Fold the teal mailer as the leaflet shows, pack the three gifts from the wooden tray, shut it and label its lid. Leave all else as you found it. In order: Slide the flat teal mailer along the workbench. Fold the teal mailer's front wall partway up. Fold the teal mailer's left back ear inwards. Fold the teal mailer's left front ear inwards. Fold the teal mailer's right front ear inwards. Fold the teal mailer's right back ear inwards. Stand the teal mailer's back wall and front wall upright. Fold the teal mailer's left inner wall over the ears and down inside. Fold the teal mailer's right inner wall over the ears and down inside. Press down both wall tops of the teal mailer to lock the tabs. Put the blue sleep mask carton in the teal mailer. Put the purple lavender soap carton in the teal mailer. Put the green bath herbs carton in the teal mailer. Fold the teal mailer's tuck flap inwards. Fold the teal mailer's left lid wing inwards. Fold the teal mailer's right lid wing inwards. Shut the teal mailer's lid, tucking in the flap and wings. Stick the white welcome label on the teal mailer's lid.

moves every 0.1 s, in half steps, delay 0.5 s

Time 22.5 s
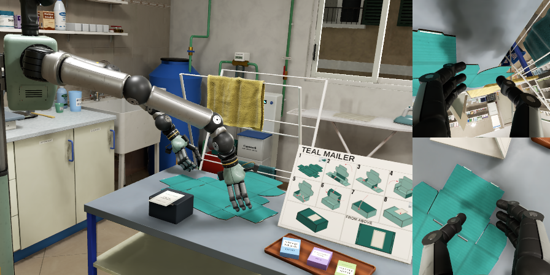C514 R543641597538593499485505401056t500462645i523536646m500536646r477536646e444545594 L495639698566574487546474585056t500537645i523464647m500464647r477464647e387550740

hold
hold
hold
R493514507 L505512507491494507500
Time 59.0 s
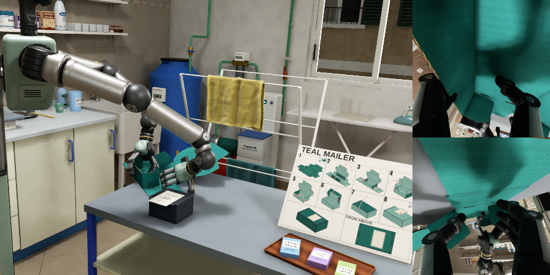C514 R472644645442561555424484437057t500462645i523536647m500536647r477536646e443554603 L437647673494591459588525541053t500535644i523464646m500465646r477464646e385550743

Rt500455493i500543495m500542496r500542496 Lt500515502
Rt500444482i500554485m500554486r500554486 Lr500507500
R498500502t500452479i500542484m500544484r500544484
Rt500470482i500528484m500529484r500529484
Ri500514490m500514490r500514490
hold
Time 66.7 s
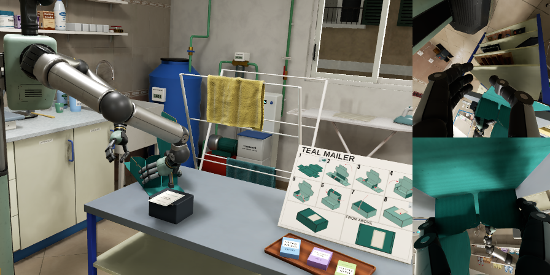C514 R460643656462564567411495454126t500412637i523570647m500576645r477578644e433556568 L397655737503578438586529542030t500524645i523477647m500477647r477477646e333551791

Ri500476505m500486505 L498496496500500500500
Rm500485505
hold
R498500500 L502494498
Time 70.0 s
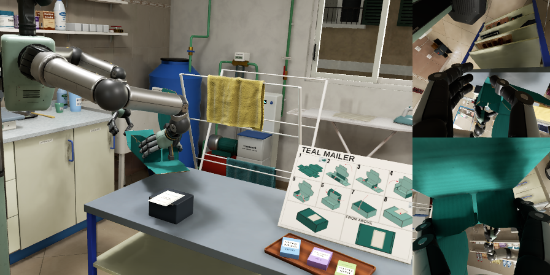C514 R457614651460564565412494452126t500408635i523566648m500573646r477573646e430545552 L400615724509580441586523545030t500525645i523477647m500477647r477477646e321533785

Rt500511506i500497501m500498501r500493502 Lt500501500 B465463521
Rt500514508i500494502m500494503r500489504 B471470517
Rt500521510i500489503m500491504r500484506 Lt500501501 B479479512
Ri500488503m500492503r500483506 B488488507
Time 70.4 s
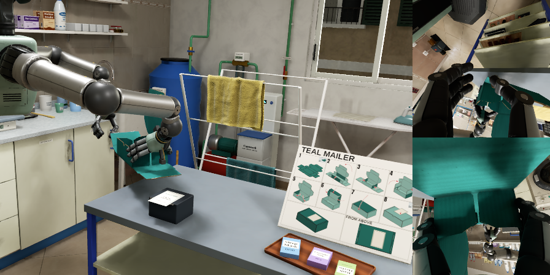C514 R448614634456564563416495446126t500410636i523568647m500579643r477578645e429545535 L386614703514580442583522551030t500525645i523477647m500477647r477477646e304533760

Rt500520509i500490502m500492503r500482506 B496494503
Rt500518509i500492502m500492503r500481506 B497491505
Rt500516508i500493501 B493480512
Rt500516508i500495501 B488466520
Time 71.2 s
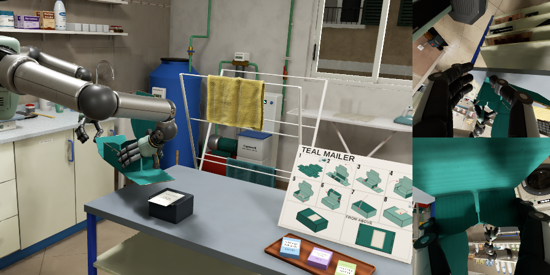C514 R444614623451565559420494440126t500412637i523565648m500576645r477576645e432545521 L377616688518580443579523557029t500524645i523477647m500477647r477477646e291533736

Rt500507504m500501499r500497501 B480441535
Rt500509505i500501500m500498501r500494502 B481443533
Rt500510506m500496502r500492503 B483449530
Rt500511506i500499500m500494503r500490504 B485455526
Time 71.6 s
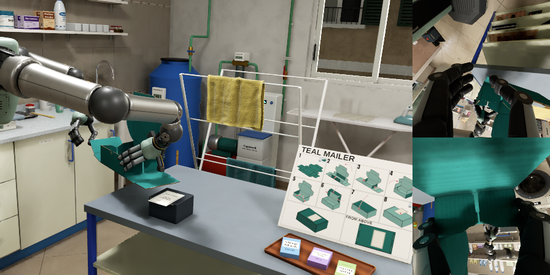C514 R448614610447564555426495433126t500411637i523566647m500576645r477577645e445545510 L375614669523580445574522564029t500524645i523477647m500477647r477477646e286533712

Rt500515508i500496501m500490504r500487505 B487465520
Rt500515507r500486505 B491476514
Rt500516508i500496500m500489504r500484505 B496488507
Rt500515508i500498500r500485505 B500494503
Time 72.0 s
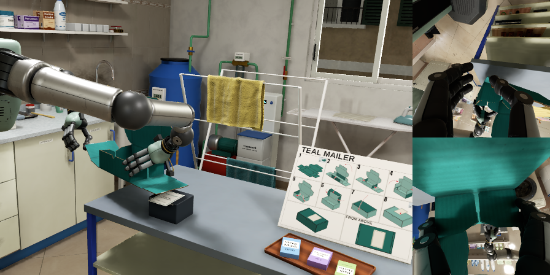C514 R454614601441564549433495426126t500412637i523567647m500577644r477577644e461545500 L376615651528580448567523571030t500524645i523477647m500477647r477477646e282533685

Ri500499500 B502490505
Rt500514507i500501500m500491503r500486505 B505478511
Rt500513506i500502499m500494502r500489504 B507465516
Rt500511506m500497501r500492503 B508455520
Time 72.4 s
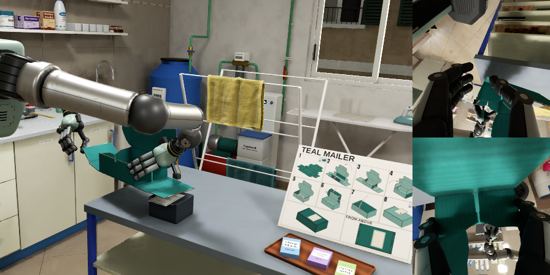C514 R457614595439564547436495423126t500412637i523566647m500576645r477576645e469545496 L377614643531581449564522574030t500525645i523477647m500477647r477477646e282533672

Rt500509505m500499500r500494502 B510448523
Ri500498501m500501500r500496502 B512442526
Ri500498501r500496502 B513439528
Rm500499500r500495502 B513438528
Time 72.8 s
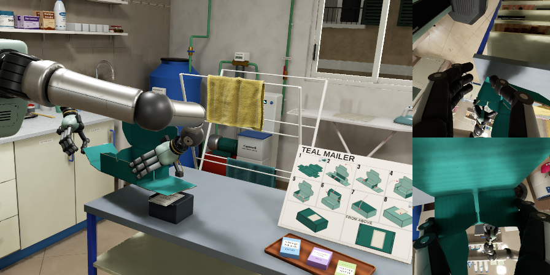C514 R461613597438565544439495421126t500411637i523566647m500576645r477576645e478545496 L380615642533580450561523576030t500525645i523477647m500477647r477477646e286533667

Rt500509505i500498501m500496501r500493503 B513439528
Rt500510506i500497501m500495502r500491503 B512443526
Rt500513507i500494502m500493503r500489504 B510448524
Rt500514508i500492502m500492504r500487505 B509455521
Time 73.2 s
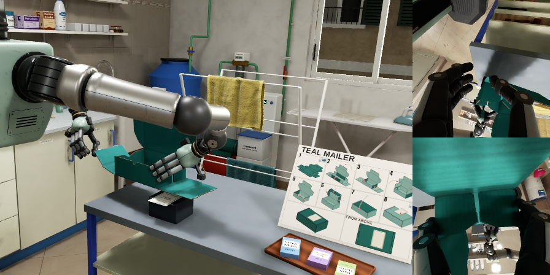C514 R480614594434564540445495417126t500412637i523566647m500578644r477578644e503545496 L396615633536580452556523580030t500525645i523477647m500477647r477477646e298533651

Rm500492503 B507465516
Rt500514507i500495501 B505475511
Rt500513507i500498501m500493502r500489504 B503486507
Rt500511506i500499500m500497501r500492503
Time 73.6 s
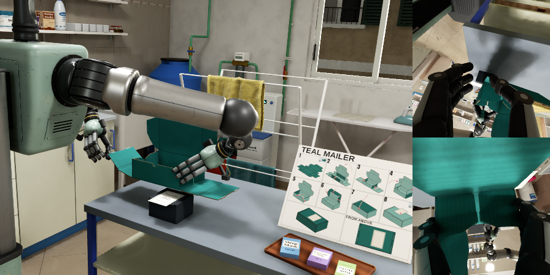C514 R498614594431564534451495413126t500412637i523565647m500577645r477577645e528545498 L411615626539580456549523584030t500525645i523477647m500477647r477477646e311533637

Rt500510505i500501500m500499500r500494502
Rt500509505m500501500r500496502
Rt500508505i500501500m500501500r500496502
Rt500508505m500499500r500495502
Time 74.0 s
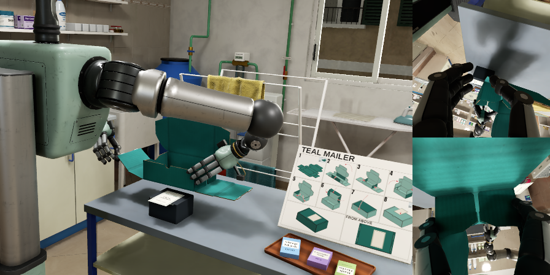C514 R507614595430564532455495411126t500411637i523563648m500576645r477577645e540545500 L418615623541580457546523586030t500525645i523477647m500477647r477477646e318533630

hold
Rt500508504i500501500m500499500r500495502
hold
Rt500509505i500499500m500498501r500494502
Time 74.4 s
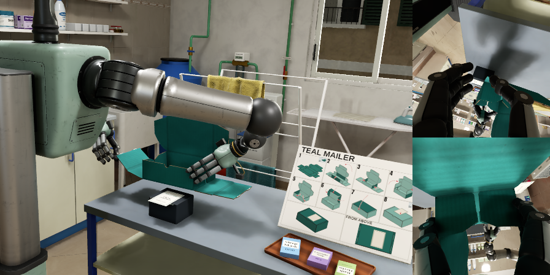C514 R505614595430564532455495411126t500412638i523564648m500578644r477579645e540545500 L416615624541580457546523586030t500525645i523477647m500477647r477477646e318533630

Rt500510505i500496500m500495502r500491503
R495498508500500500500t500512506i500493501m500492503r500488504 L495500506
R493500525t500513507m500491504r500487505 L492500521500498500500
R487502547500496500500t500513507i500493502r500487505 L486502539t500501500
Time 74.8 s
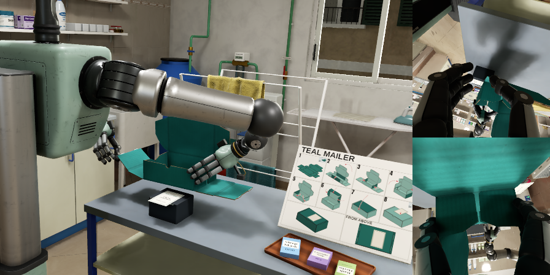C514 R506614595430564532455495411126t500412638i523565648m500578644r477579644e540545500 L417615623541580457546523586030t500525645i523477647m500477647r477477646e318533630

R483502569500494500500m500491504r500486505 L480504558500498500500
R479502582t500512506i500495501m500492502r500488504 L477506568500498500500
R477502584500496498500t500511506i500497501m500494502r500490504 L477506570502496500500
R477504580502496498500t500510505i500499500m500497501r500492503 L479506566502496500500
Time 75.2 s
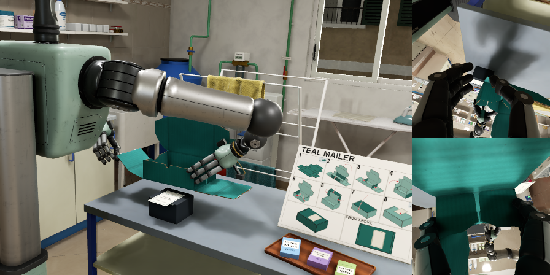C514 R506614597430564532454495411126t500413638i523564648m500577644r477578644e540545502 L416615625542580457545523586030t500525645i523477647m500477647r477477646e318533630

R481510570502496500500t500509505i500501500m500498501r500494503 L480512556
R484522559502496500500t500508504i500502499m500500501r500495502 L483522546500498500500
R488536541m500499500 L488536533
R491548525 L494550521
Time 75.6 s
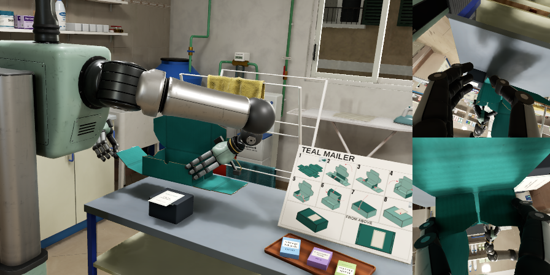C514 R502615614429564529457494410126t500412638i523563648m500576645r477577645e536547520 L412616640543580458543523587031t500525645i523477647m500477647r477477646e319532631

R495560510t500507504 L497562508502500500500t500500499
R496566502i500498501m500497501r500492503 L500566500t500499500
R496566498t500508505i500497501m500495502r500491504 L498564496
R498556498t500509505i500496501m500494503r500490504 L500554496
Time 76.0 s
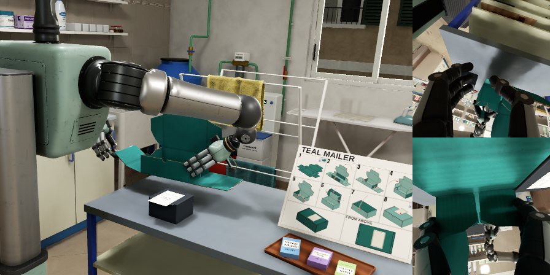C514 R499620627429564528459494409126t500413638i523565647m500578644r477579644e529548536 L409621651543580459541523588030t500525645i523477647m500477647r477477646e323533632

R498542498t500510505i500496501m500493503r500489504 L500542496t500501500
R496526498 L500528498
R496518496m500494502 L498518496
R496510498i500496501r500489504 L500510496t500501501
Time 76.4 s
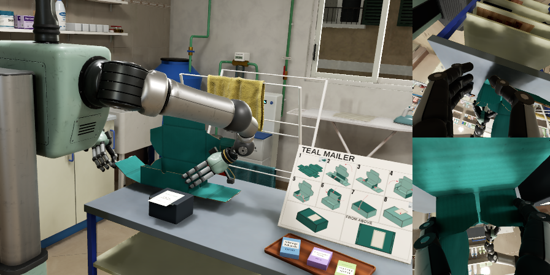C514 R499634628428564528459495409126t500413638i523564648m500578644r477579644e524554542 L409635652543580459541523588029t500524644i523477647m500477647r477477646e327540633

Rt500512506i500494501m500492503r500487505
Ri500495501
Rt500511506
Ri500496501m500493503r500488505
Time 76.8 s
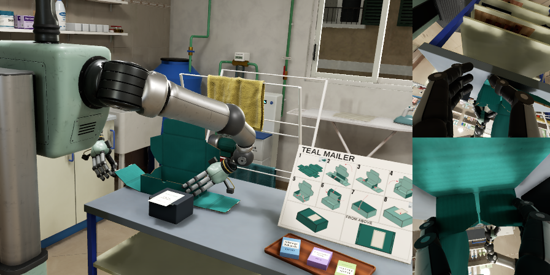C514 R499642628428564528459494409126t500413638i523563648m500577644r477578644e520557545 L408642652544580459541523588030t500524644i523477647m500477647r477477646e330544633

Rt500514507i500493502m500490504r500485505 L500500500500502500500
R496502498t500519508i500488502m500485505r500480506 L499502506500506500500
L499500514502512496500
Rt500521510i500486501m500483506r500478507 L504492521511520489500
Ri500488501m500484506r500479507 L510486519522526482500
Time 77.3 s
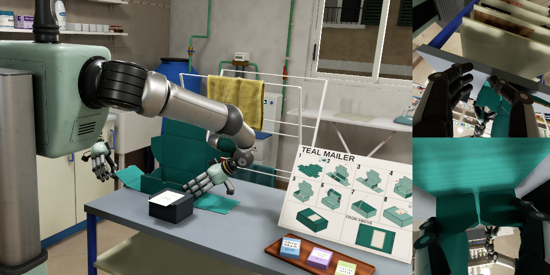C514 R499642628428564528459494409126t500413638i523563648m500577644r477578644e519557546 L408643652544580459541522589030t500525645i523477647m500477647r477477646e330545633

R496502498502498498500t500520510i500492501m500485505r500480507 L519478514535532474500e486476501
R494502497t500519509i500498500m500486504r500481506 L525472507544534468500e466476496
Rt500517509i500502500m500489504r500484506 L528470501550530467500
Rt500516508i500504499m500492503r500487505 L531472495550532469500t500502500
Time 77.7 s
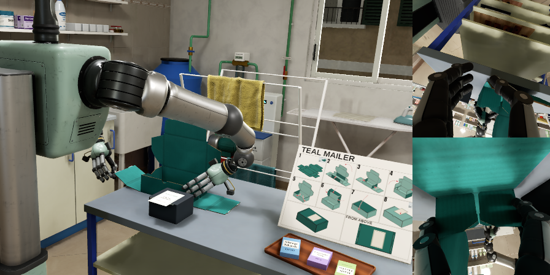C514 R499642628428564528459494409126t500413638i523561648m500575645r477576645e519557546 L408644654543580458547520586030t500525645i523477647m500477647r477477646e334544634

Rt500514508i500505499m500494502r500489504 L537468492545540473500
Ri500506499m500494502r500489504 L541468488539546476500
Rt500513507m500495502r500490504 L542468486539548478500
Ri500500499m500496502 L542472486539548478500
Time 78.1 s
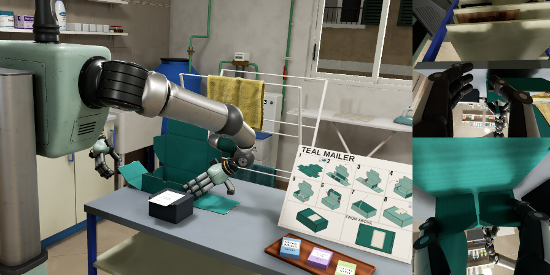C514 R500642628429564528458493410126t500411637i523556648m500575646r477576646e520558546 L413639658550581469567487574029t500524645i523477647m500477647r477477646e326540632

Ri500498500m500495502 L546478485540548480500
Rm500493503r500487505 L548486485540548480500
R498502496 L550488485540548480500
L546492485538544484500t500501500
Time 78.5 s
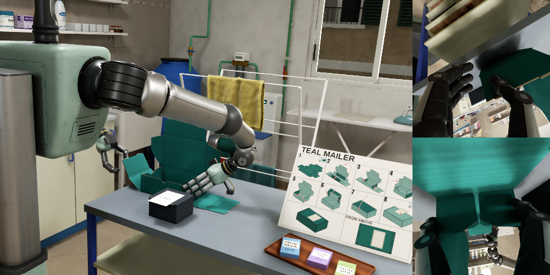C514 R499642629428564528459494409126t500412638i523561648m500576645r477578645e519557546 L421633656559578477578453541030t500525645i523477647m500477647r477477646e323537632

Ri500498501 L535494488530534487500
L523496492519522492500
L509498495508510497500
L502498496502502498500
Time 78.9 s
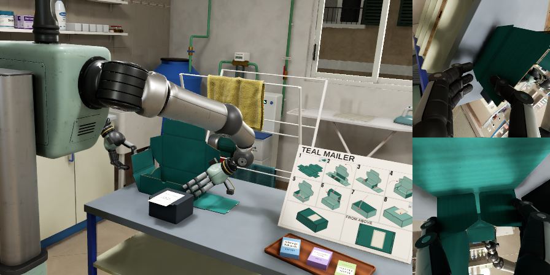C514 R499642629428564528460494409126t500413639i523561647m500577645r477579645e519557547 L431629654562575478576435494030t500525645i523477647m500477647r477477646e329535634

L500498498
Rt500512506i500497501m500492503r500486505
R498498496500500500500i500496501
Lt500503501
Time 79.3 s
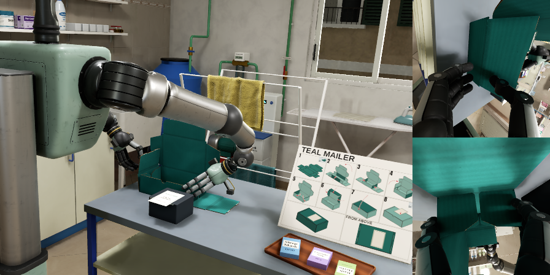C514 R499642629428564527460494409126t500413639i523561648m500577645r477579645e519557547 L438628652563574478566433465029t500524645i523477647m500477647r477477646e333534635

R498498498r500487505
hold
Rt500508504i500498500m500495502r500492503 L502500496
Rt500502501i500499500m500499500r500498501 L507504495498500496500
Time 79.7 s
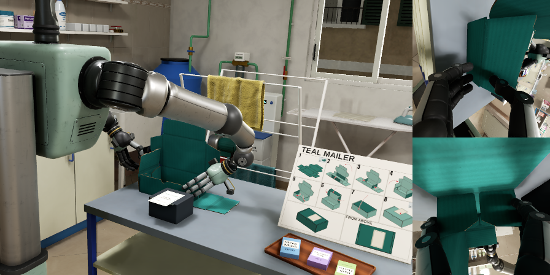C514 R499642629428564527460494409126t500413639i523561648m500577645r477578645e519557547 L438628652564574478565433465029t500524645i523477647m500477647r477477646e333534635

Rt500499500i500501500m500501500r500501500 L511510491495500491500
Rt500499500m500501500 L515518488493500489500
Rt500500499i500502501m500501500r500500499 L518522486491500489500
Rt500500499i500502500m500500499r500500499 L517524488493502489500
Rt500497497i500505500m500503497r500502497 L517526488496502498500
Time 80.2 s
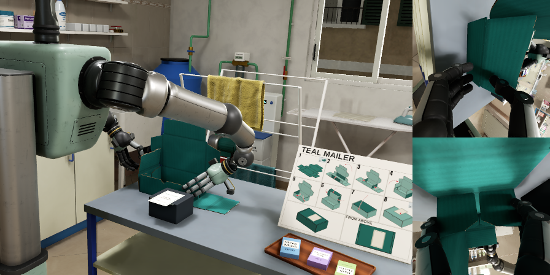C514 R499642629428564527460493409126t500413638i523560648m500577645r477578645e519557547 L438628652564573478565433465030t500525645i523477647m500477647r477477646e333535635

Ri500513498m500507494r500506496 L515528488505502513500
Rt500499499i500519495m500508494r500505496 L515528488513500528500t500498500
Rt500503502i500518493m500505497 L513526487520498538500
Rt500503502i500510495m500500501r500500499 L513524487526498543500t500495499
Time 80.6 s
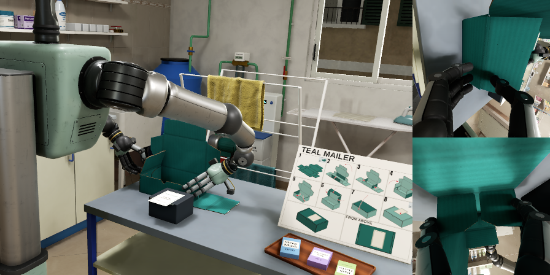C514 R499642629428564527460494409126t500411637i523562648m500579644r477580644e519557547 L442632650570567473559426469031t500526645i523477647m500477647r477477646e334541634

Rt500505503i500495502m500500501r500498501 L511526487527498545500
Rt500510506i500488506m500496502r500494504 L511526487527498545500t500497500
Rt500517509i500484507m500493503r500490506 L507524489527498545500
Rt500518509i500487505m500492503r500487506 L505518492527498545500t500497501
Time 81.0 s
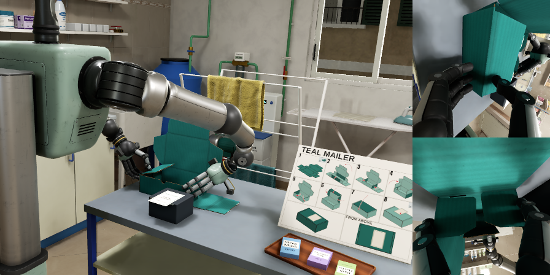C514 R499642629428564527460493409126t500408634i523576646m500585639r477586639e519557547 L445637648562575476567434465034t500528645i523477647m500477647r477477646e343538636

Rt500515507i500491503m500493503r500488505 L505514492527500547500t500497501
Rt500507503i500496501m500494503r500491504 L507510495524500543500
Rt500502501i500500499m500496502r500494503 L504508496519500534500
Rt500500501i500503499m500498502r500495503 L502506496514500524500
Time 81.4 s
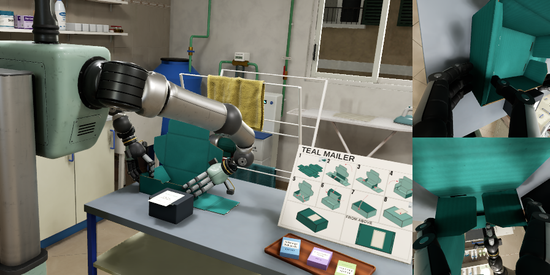C514 R500642629428564527460493409126t500411637i523575646m500585640r477586639e519557547 L447641647537593494583464457031t500526644i523477647m500477647r477477646e361531635

Rt500499499i500504498m500500501r500496502 L498504498
Rt500498499i500505499m500501500r500497502 Lt500501500m500500499
Rt500498498r500498501 Lt500502500
Rt500498499i500504499m500502498
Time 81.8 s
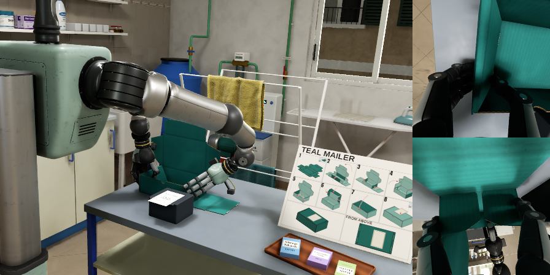C514 R500642629428564527460494409126t500418640i523565650m500581642r477582641e519557547 L449644646506599512589500454028t500523645i523477647m500477647r477477646e385529629

Rt500498499r500498501 L496502500500500502500t500499500i500504500m500503500r500502500
L494502499502500502500t500499500i500506499m500504500r500505500
Rt500503502i500499500m500499500r500496502 L492502501t500499500m500504500
Rt500506503i500497500m500498501r500495502 L492500501498500498500t500499500i500502500m500501500r500501500e489514507
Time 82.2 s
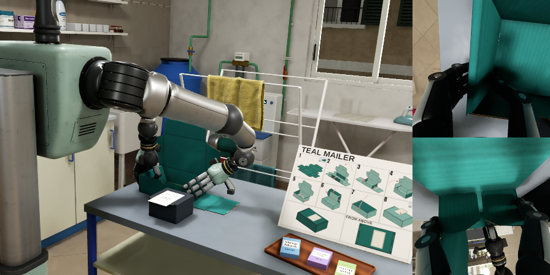C514 R499642628428564527460494409126t500415639i523569648m500582642r477583641e519557547 L449644646499599516588508454028t500522645i523477647m500477647r477476647e389529627

Rt500506504i500497501 L492498501497500494500t500488496i500505498m500504498r500504498e475514511
L490498503493500487500t500478491i500510497m500509497r500509497
Rr500495503 L490498503492500483500t500473487i500513495m500513496r500512496
Rt500503502r500496503 L490496503492500483500t500477489
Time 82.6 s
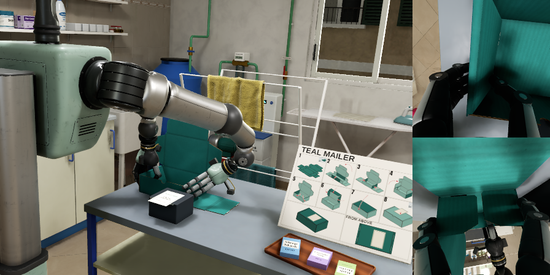C514 R499642629428564527460493409126t500412637i523572647m500584640r477584641e519557547 L448644646498599517588510454026t500523645i523480647m500479647r477479647e390529626

Rt500502501i500501500 L490496503492500483500t500476489i500513496m500512497r500512497
Rt500501500i500502499r500496502 L494496501494500483500r500511497
Rm500500501 L496496502494500485500m500510497r500510497
Rt500501500i500502499r500497501 L496496500493500489500t500482491i500509497m500509497r500510497
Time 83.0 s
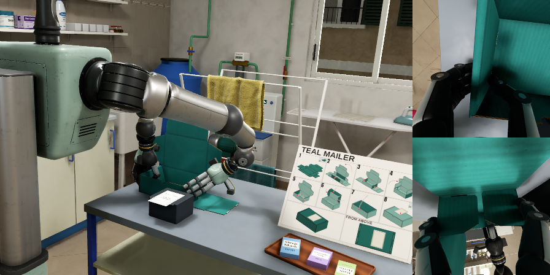C514 R499642629428564527460494409126t500414638i523569648m500582641r477583641e519557547 L447644647504599513589503454019t500519644i523483646m500482645r477481646e382530630

Rt500500501m500501499 L496498500495500491500
Rm500501499 L498498498499500494500m500509497
Rt500501501r500496502 Lt500481490r500510497
hold
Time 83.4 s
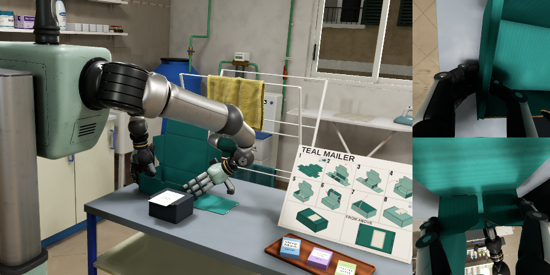C514 R499642629428564527460494409126t500414638i523570648m500582641r477584641e519557547 L446644647515598508588490454005t500510642i523489644m500488644r477487644e372531633

Rt500502501r500497502
Rt500501500r500498501
R496500498502500498500t500499500r500499500
R503500492r500500499
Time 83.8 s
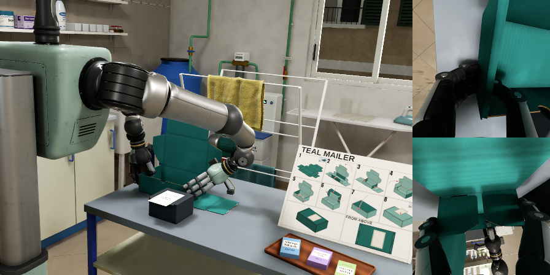C514 R499642629428564527460494409126t500411637i523571647m500583641r477584641e519557547 L446644647520598505588485454005t500511643i523490644m500489644r477488644e369532634

R522496478t500499499i500501500m500501499r500500499
R544492466i500502500m500502499r500501500
R552488461t500499499i500503499m500502498r500502499 Lt500480489i500509498m500510497r500511497
R544488466t500497498i500510495m500506496r500505497
R522492480t500495496i500515491m500510494r500507495
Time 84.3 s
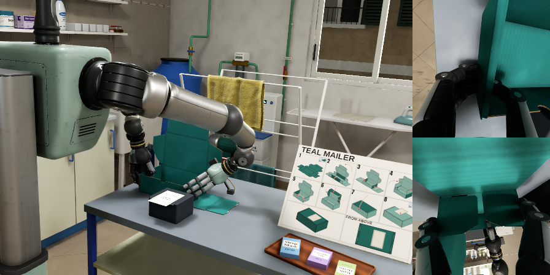C514 R500642629428564528460494409126t500411637i523571647m500584640r477585640e520557546 L446644647520598505588485454005t500511643i523490644m500489644r477488644e369532634

R503494494t500497497i500515490m500508495r500505496 L496498500
Rt500498498i500511492m500504497r500502498 Lt500479489i500511496m500511496
Rm500500499
Rm500498501
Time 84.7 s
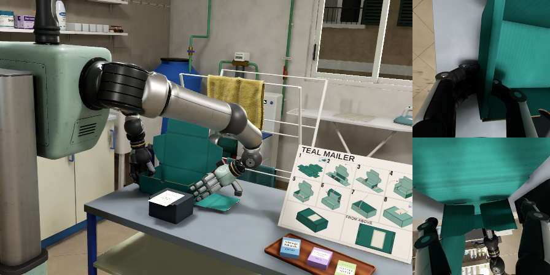C514 R509641622428564528460495409126t500410636i523573647m500585639r477586639e523555543 L446644647520598505588485454004t500511643i523490645m500489644r477489645e369532634

R496498496
R495496493
R493496491
R495496493
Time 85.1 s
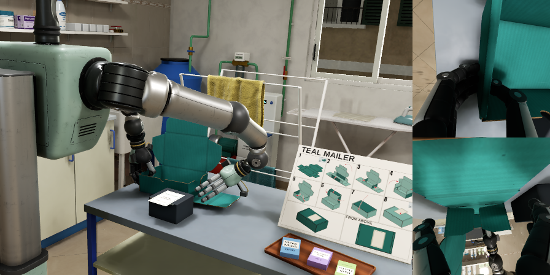C514 R511640621428564528460495409126t500407634i523589637m500593634r477591635e523555543 L446644647520598505588485454004t500511643i523490646m500490645r477489645e369532634

hold
hold
Ri500498502m500498502r500498502
Rt500503504i500495505m500495505r500495505
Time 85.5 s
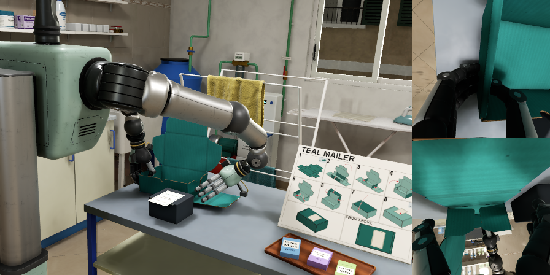C514 R511640621428564528460495409126t500407633i523591636m500591635r477591635e524555542 L446644647520598505588485454004t500511643i523490646m500490645r477489645e369532634

Rt500512509i500485508m500485508r500485508
Rt500510507i500485508m500485508r500485508
Rt500510506i500484507m500484507r500484507
Rt500524511i500484506m500484506r500484506
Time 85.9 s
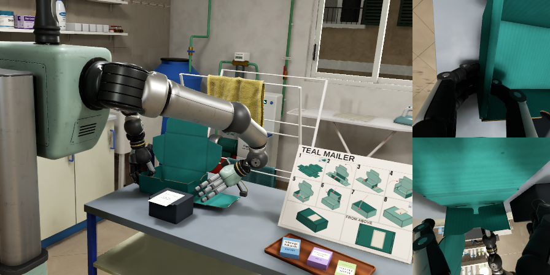C514 R511640620428564528460495409126t500407633i523590636m500591635r477591636e524555541 L446644647520598505588485454004t500511643i523490646m500490645r477489645e369532634

Rt500525511i500484505m500484505r500484505
Rt500522509i500483504m500484504r500484504
Rt500514505i500483503m500483503r500483503
Rt500509502i500483502m500483502r500483502
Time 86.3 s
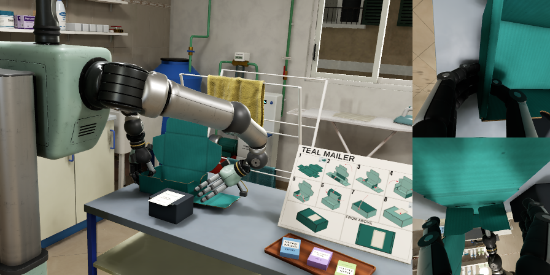C514 R511640620428564528460495409126t500416641i523576644m500576644r477576644e524555541 L446644647520598505588485454004t500511643i523490646m500490645r477489645e369532634

Rt500507501i500483501m500483501r500483501
Rt500506501i500483501m500483501r500483501
Rt500507501i500483500m500484500r500483500
R499496494498502498500t500508501i500485499m500484499r500484499
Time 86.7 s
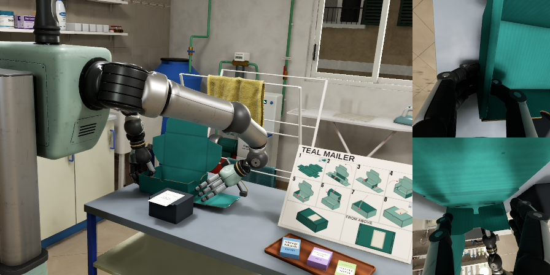C514 R511640620428564528460495409102t500438651i523556650m500557649r477557650e524555541 L446644647520598505588485454004t500511643i523490646m500490645r477489645e369532634

R511492475494504497500t500508500i500489498m500487498
R529484453488504495500t500508500i500493498m500491498r500492498
R548476429483506492500t500508499i500495498m500493498r500495498 L498492500496500502500
R560476412477508490500t500509499i500495498m500495498r500495498 L500486504489500505500
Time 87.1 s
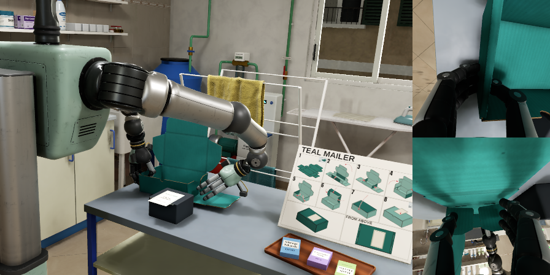C514 R511640620428564528460495409075t500445652i523537651m500538651r477537651e524555541 L446644647520598505588485454004t500511643i523490646m500490645r477489645e369532634

R565492402471504489500t500509498i500496498r500496498 L503480508483500508500
R560510406471500491500t500509497 L503478510479500512500
R548516427475498493500t500509497 L503480510481500510500
R534516445479496494500t500510496e479490542 L501484508485500506500
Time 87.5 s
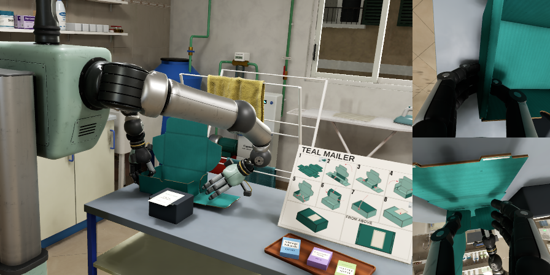C514 R517637612432569525456489411052t500454652i523525649m500525649r477525649e530551534 L446644648519598504588485454004t500511643i523490646m500490645r477489645e370531634

R515506471t500511496 L498490504
R501500488t500509496
hold
hold
